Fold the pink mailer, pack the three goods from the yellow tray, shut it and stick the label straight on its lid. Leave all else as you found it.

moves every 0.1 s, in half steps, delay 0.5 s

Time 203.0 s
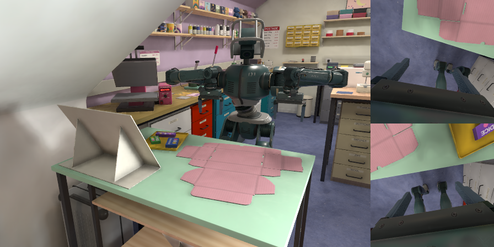C517 R534590599500600500412500548110e481544651 L621587551499600500412500548110e691543578

hold
B503502501
B512507505
B523514509
B533520513
B542526516
B549530519
B552532521
B552533521
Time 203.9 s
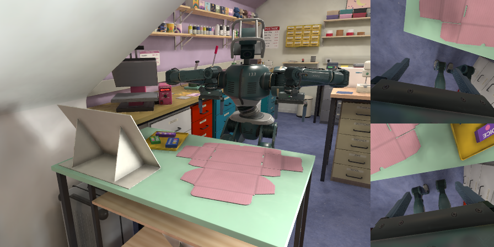C517 R534589595500600500412500547110e481544648 L623586547499600499412500547110e692543576

B551532520
B547529518
B541525516
B532519513
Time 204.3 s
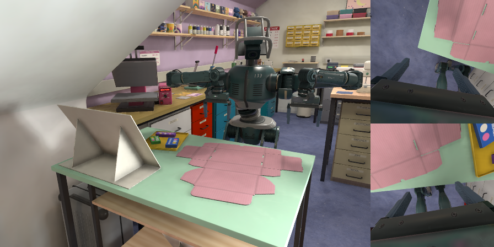C517 R540590569500600500409500542110e484544622 L631587526499600499410500543110e698543560

B521513509
B509506504
hold
hold
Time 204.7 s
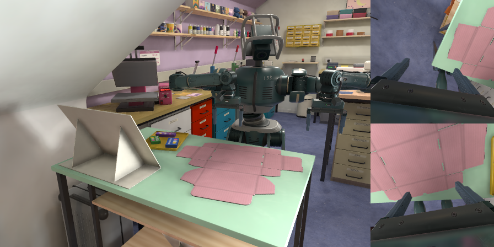C517 R548590542500600501407500537110e489544589 L641587505499600500407499538110e707543540

hold
hold
hold
hold
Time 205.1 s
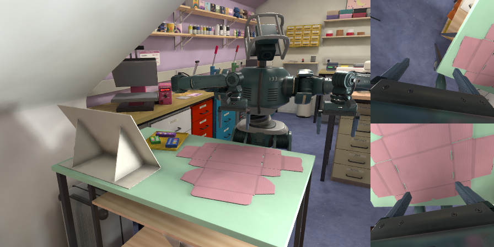C517 R552590529500600501406500535110e493544574 L646587494499600500406499535110e712543531

R500498500 L500498500
R500490500e500490500 L500490500e500490500
R500474500e500474500 L500476500e500474500
R500460500e500462500 L500460500e500462500
R500452500e500456500 L500450500e500458500
R500450500e500454500 L500448500e498456499
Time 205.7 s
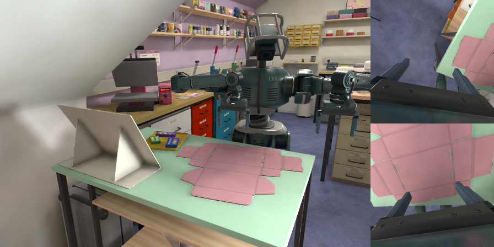C517 R552590530500600501406500535110e492544574 L646587495499600499406500535110e711543532

R500454500e500456500 L500456500e500458500
R500458500e500458500 L500460500e500458500
R500458500e500458500 L500458500e500458500
R500460500e500458500 L500458500e500458500
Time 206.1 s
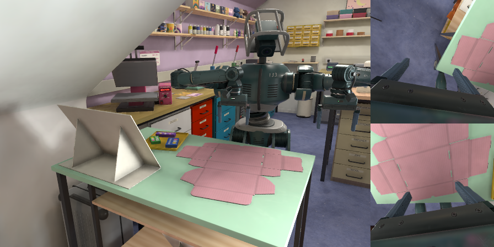C517 R552583530500600501406500535110e493539574 L646580494499600499406500535110e711538532

R500460500e500458500 L500460500e500458500
R500460500e500460500 L500462500e500458500
R500466500e500464500 L500468500e502462501
R500480500e500474500 L500480500e502470501
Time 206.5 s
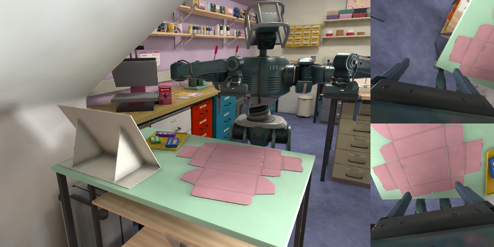C517 R552573530500600501406500535110e493529574 L646570494499600499406500535110e711528532

hold
hold
hold
hold
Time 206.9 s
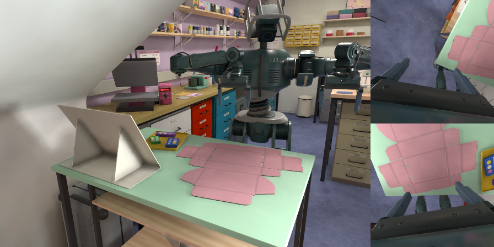C517 R552564530500600501406500535110e493520574 L646561494499600499406500535110e711519532

hold
R479518493499500502460 L479516493501500498460
R456538488501500503460 L456538488499500497460
R432554483501500503460 L436556482499500496460
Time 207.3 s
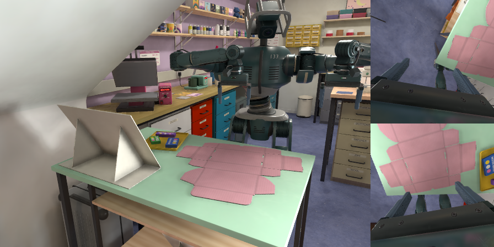C517 R552562530500600501406500535110e492516574 L646559494499600500406500535110e711515532

R421562479501500503460 L425564478499500497460
R414568479501500503460 L419570476499500497460
R414570479501500504460 L419572476499500497460
R417570478499500504460 L419570476499500497460
R417568478499500504460 L419570476497500497460e413522462
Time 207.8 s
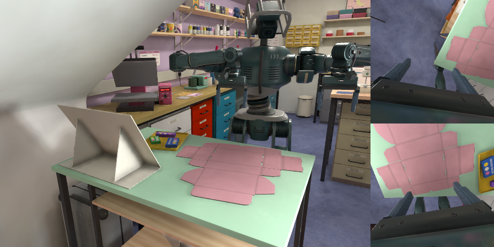C517 R548566528499600501406499535098e491519576 L642563493500600499406501535099e708516528

R416568480501500504460 L419570476497500497460e410524467
R416568480501502503460 L419572476499500497460e409528475
R417570478501502503465 L421574477498500499464
R421570479501500504500e502522501 L427572479499500497500
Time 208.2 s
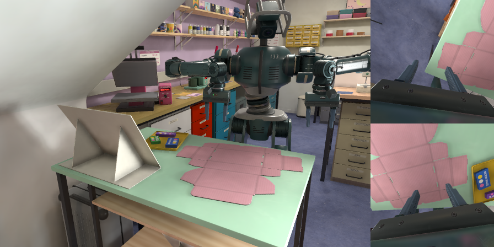C517 R530581524497600502406496535062e485526582 L625578488503600499406503535063e692519517

R442556484e506514495 L446560485499500497500
R467546492499500504500 L471550491497500497500
R487526496 L491528495
L498508499
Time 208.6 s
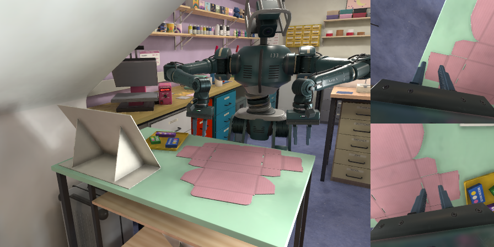C517 R511596519495600503407494535026e483531586 L607594483506600498406506535027e673524510

hold
hold
hold
hold
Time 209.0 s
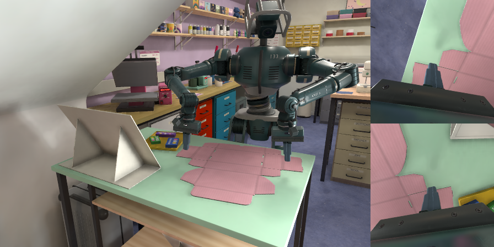C517 R498610516492600503407492535000e484536585 L595608479509600497407509535000e657532509

R502522501 L498522499
R502546501 L499544497
R503554499 L499550497
R503544499 L501544498
R502536501 L500536500
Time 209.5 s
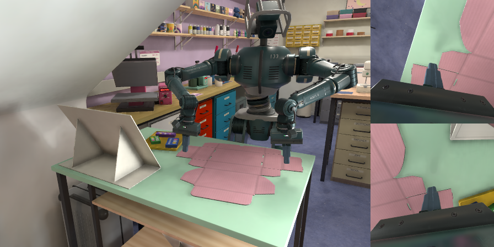C517 R498611516492600503407491535000e485537585 L595609479508600497407509535000e657532509

R500530500 L500530500
R500518500 L500518500
hold
hold
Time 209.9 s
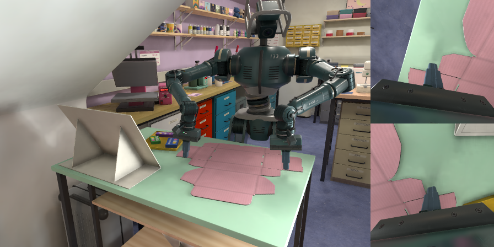C517 R498618516492600503407491535000e486540584 L594616479508600497407509535000e655536509

R512514495 L488512505
R524508491 L481508508
R536506484 L489506503
R540506479 L509506492
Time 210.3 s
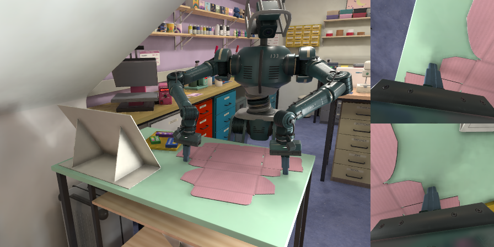C517 R498622516492600502407491535000e487542583 L594620479508600496407509535000e654539510

R551504472 L534506477
R564504464 L555506467e538494499
R559506466499500497500 L551506470e534492500
R546506475 L538506479
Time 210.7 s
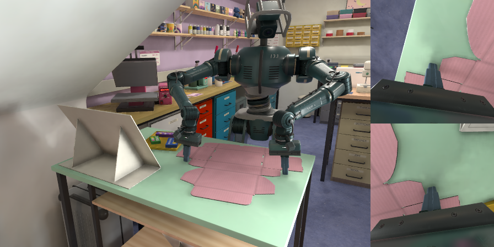C517 R499622515491600503407490535000e488543582 L593620479509599496407510534000e653539510

R528508486 L523508486
R513508494 L516508490
R512508495 L510508495
R514508494 L503508497502500501500
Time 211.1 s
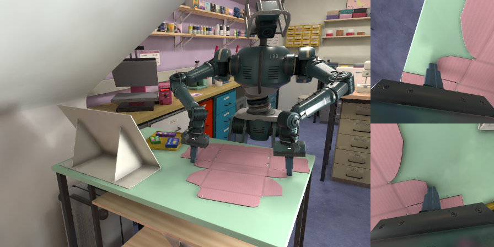C517 R508622511491599504407490535000e492543577 L599620476508600496407509535000e657539510

L498502499506500513500
L493494502510498526500
L489482503514498534500
L488470505514500536500
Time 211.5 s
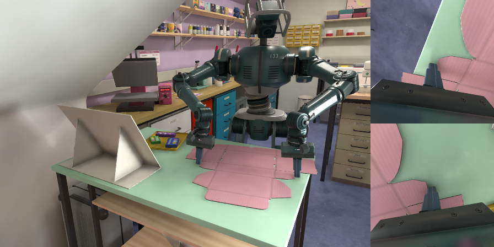C517 R512622508491600503407490536000e495544574 L603620473507600497407508535000e660539510

L482460505513500538500
L472454508514500536500
L460454513510500522500
L450460518e485484493
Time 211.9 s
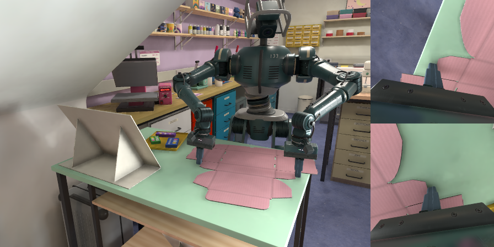C517 R512622508490599504407490536000e495544573 L603620473497600501406497535000e665540510

L443474522501502503500e473486492
L438492524e464496493
L431510526e454504494
L431514524e449506494
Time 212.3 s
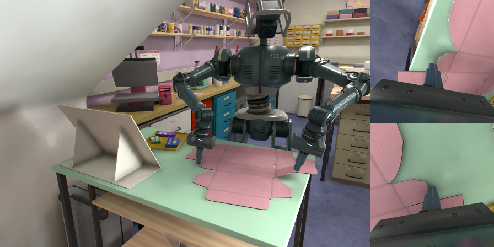C517 R512622508490599504407490536000e495544573 L601612474471595510411470533000e675541512

R512508495 L438530522
L446546518
L462556513
L477554507
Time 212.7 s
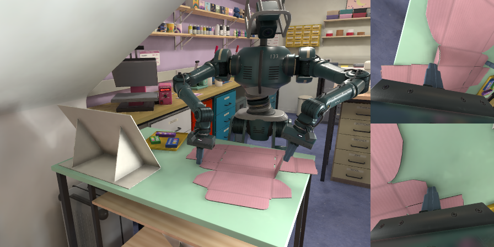C517 R512622508490599504407490536000e495544574 L592605477468594512412466533000e670538511

R514508494 L491540503
R514508494497500495500 L496522501
R514502494493500481500 L497520501500500500500
R516494495488498467500
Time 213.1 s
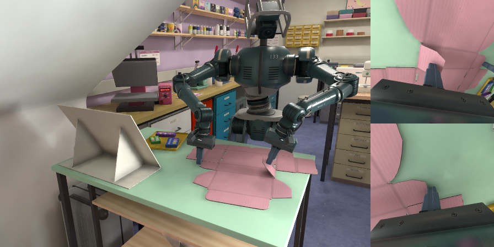C517 R512622508491599504407490536000e495544574 L577612483468594512412466533000e659542510

R519482493485498462500
R522468490485498462500
R529460488486498460500
R540454486485498462500
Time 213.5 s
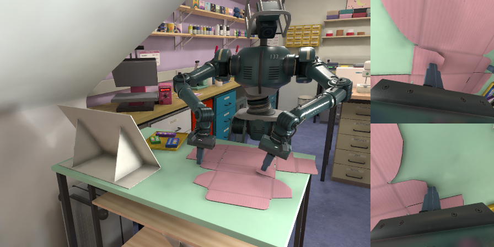C517 R513622508491600503407490536000e495544573 L574618484468594512412466533000e655546511

R552458481491500474500
R560468477
R567482475499498496500
R558488475
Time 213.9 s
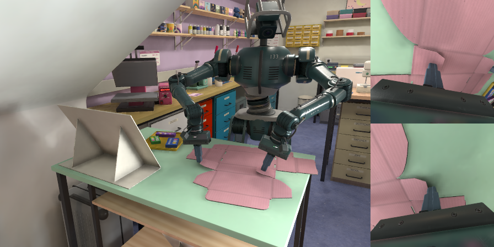C517 R513620508511599495407512536000e489545581 L574618484468594512412466533000e655546511

R558500475
R561512473
R561530473
R553546477
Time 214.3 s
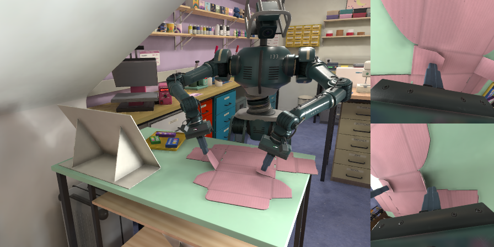C517 R522609505531594488412534534000e488545583 L574618484468594512412466533000e655546511

R537554482
R521552488 L497514501
R508538494 L498486499498500493500
L502452501495500488500
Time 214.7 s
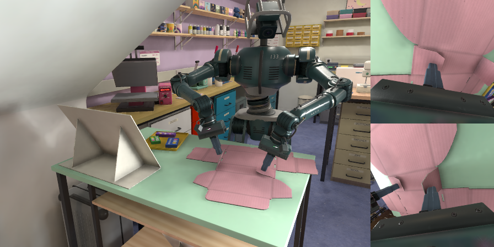C517 R534608500532594488412534533000e493545576 L574618484468594512412466533000e655546511

R500486500503500505500e500480494 L509418505495500488500e510440488
R497452503505500512500 L525412514495500488500
R495418515504500514500 L551444539495500488500
R491414535506500514500 L573484561496500486500
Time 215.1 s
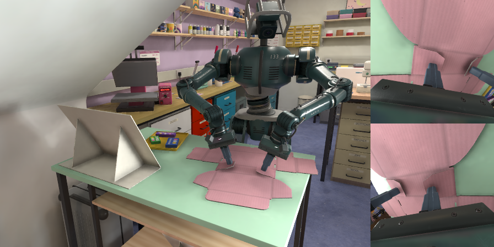C517 R544618496532594488412534533000e500551571 L574618484468594512412466533000e655546511

R488446565506500514500 L583506568496500486500
R487488593506500513500 L585514569496500486500e568480509
R485510606506500513500 L586518567496500486500
R482516610506500513500 L589522562496500486500
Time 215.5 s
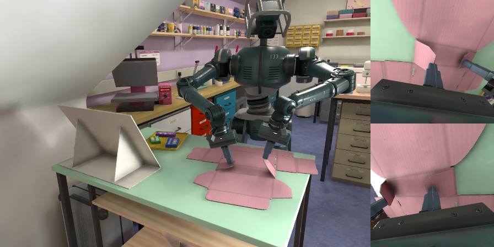C517 R544617496530595489411532534000e500547570 L575606485476597509410474534000e657535509

R479520607506500513500 L591526558496500486500
R475526605506500513500 L591526556496500486500
R471528604506500513500 L589528556496500486500
R470528602506500513500 L584534552496500486500
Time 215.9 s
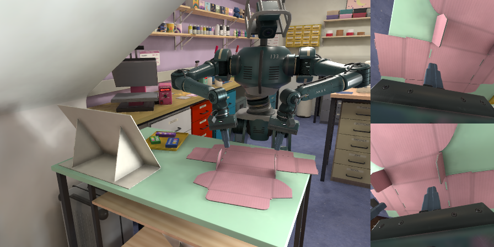C517 R542603506519598492408520535000e492539576 L591602498485599505407484534000e673530510

R470532600506500514500 L557542537496500486500e516512509
R472536594506500514500 L528548517496500486500e487512494
R480544563506500513500 L509544505
R490548530506500513500 L502534501
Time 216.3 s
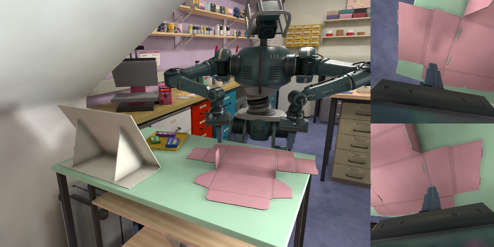C517 R538606530509599496407510535000e483538589 L610607511496600501406495535000e687530514

R497542510 L500518500
R499534502
R499518497
R501514498
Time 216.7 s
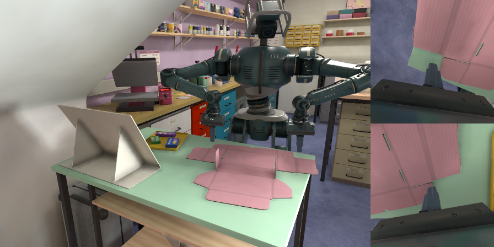C517 R531614554497600500407498536000e477539601 L626617521507600497406507535000e691533517

hold
hold
R505512497 L487506506
R509510497 L477508514
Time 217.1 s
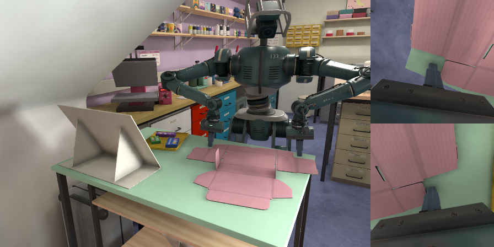C517 R529622558492600503407491535000e478543601 L626621521508600497406508534000e690535516

R512508495 L474508515
R516508495 L477508512
L480502510507500517500
L478494510513500531500
L488480505515500538500
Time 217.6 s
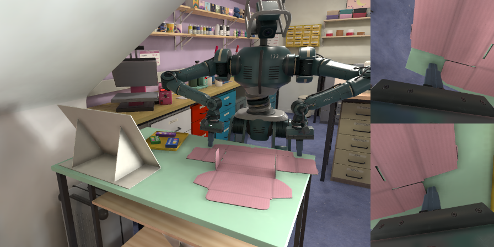C517 R529622558491600503407491535000e478543601 L626621521509600496406509534000e689535516

L488468505514502540500
L481460507515502538500
L472454508514500536500
L460454513509500524500
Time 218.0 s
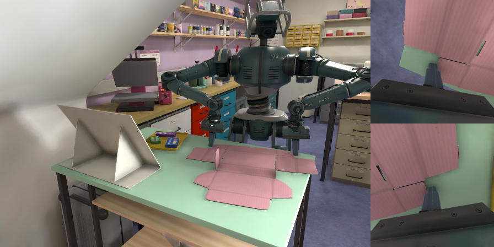C517 R530622558490599504407490535000e479543599 L622621523505600498406505534000e688536516

L453460516e480486483
L445474520
L443486520
L439500520
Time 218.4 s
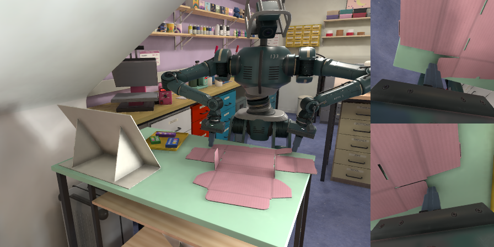C517 R530622558490599503407490535000e479543599 L620615524478597508409476533000e702534524

L436512522
L441530521
L448546519
L462556513
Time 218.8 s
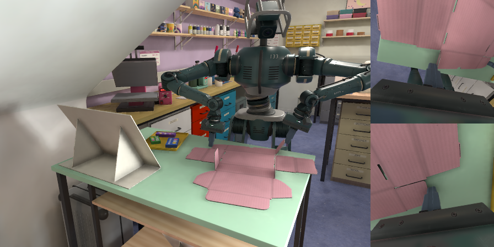C517 R530622558490599503407490535000e479543599 L611607528468594512412466532000e700532522

L477554507e466526494
R512508495 L491538503
R514508494497498495500 L497520501
R514502494493498481500
